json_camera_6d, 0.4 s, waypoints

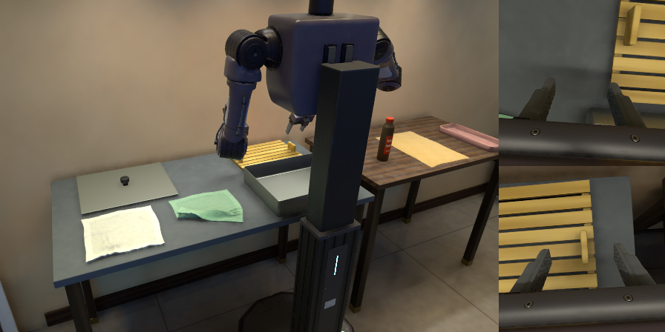R 225 -179 1872, -25 57 78, 88 -19 43, 74. L -75 -78 1657, -13 78 62, 89 -17 41, 62. Base. Camera 1630, 2 -89 -45
{"right": {"position": [0.225, -0.179, 1.872], "rotation": [-0.392, -0.798, 0.458, 0.885, -0.191, 0.426], "gripper": 0.074}, "left": {"position": [-0.075, -0.078, 1.657], "rotation": [-0.430, -0.606, 0.670, 0.893, -0.174, 0.415], "gripper": 0.062}, "base": [0.000, 0.000, 0.000]}

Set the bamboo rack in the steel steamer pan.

{"right": {"position": [0.229, -0.166, 1.877], "rotation": [-0.385, -0.801, 0.459, 0.889, -0.187, 0.419], "gripper": 0.050}, "left": {"position": [-0.038, -0.109, 1.752], "rotation": [-0.390, -0.797, 0.461, 0.887, -0.191, 0.419], "gripper": 0.050}, "base": [0.000, 0.000, 0.000]}
